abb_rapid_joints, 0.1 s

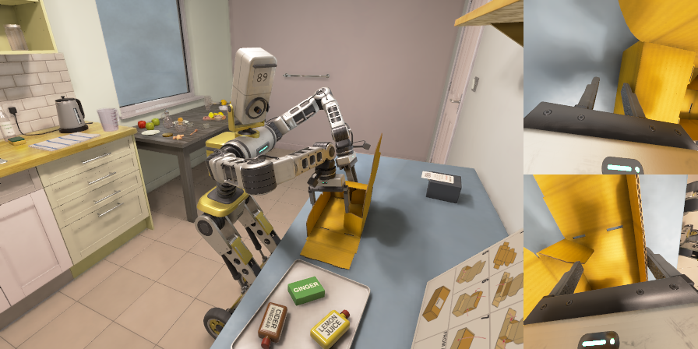R joints 107 38 -97 112 -87 86 -14, 428 -122 915, 20 -1 -98, -98 4 -20, 106. L joints 129 33 -125 112 96 -54 70, 469 109 919, 38 -12 -92, -8 -99 10, 40. Torso joints 298. Base. Camera 584 -982 1434, -40 82 -42, 90 43 -2
T_ROB_R: MoveAbsJ [107.3,38.0,-97.2,112.4,-87.3,85.6,-13.6], vmax, fine, tool0;
T_ROB_R: g_MoveTo 105.7;
T_ROB_L: MoveAbsJ [128.8,33.1,-125.1,112.5,96.4,-54.4,70.4], vmax, fine, tool0;
T_ROB_L: g_MoveTo 40.1;
Set_torso [297.6];
Set_base [0.0,0.0,0.0];

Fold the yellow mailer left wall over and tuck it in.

T_ROB_R: MoveAbsJ [106.1,37.7,-97.6,111.1,-85.8,85.4,-14.9], vmax, fine, tool0;
T_ROB_R: g_MoveTo 105.2;
T_ROB_L: MoveAbsJ [126.7,38.8,-123.8,110.2,102.7,-51.6,61.1], vmax, fine, tool0;
T_ROB_L: g_MoveTo 40.6;
Set_base [0.1,0.1,0.0];
